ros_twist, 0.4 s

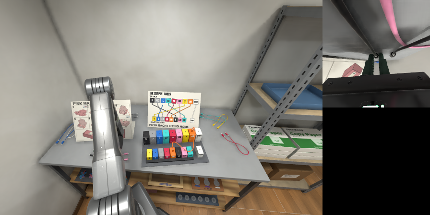R 573 0 15, 63 53 -57, -65 76 0, 11. Base. Head -38 39. Camera -100 -54 792, 62 -48 -62, -61 -79 0

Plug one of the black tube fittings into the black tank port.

twist: {linear: {x: 0.001, y: -0.001, z: 0.025}, angular: {x: -0.01, y: 0.00, z: 0.00}}
gripper: {position: 0.000}
cmd_vel: {linear: {x: 0.000, y: 0.000}, angular: {z: 0.000}}
head: {pan: 0.00, tilt: 0.00}
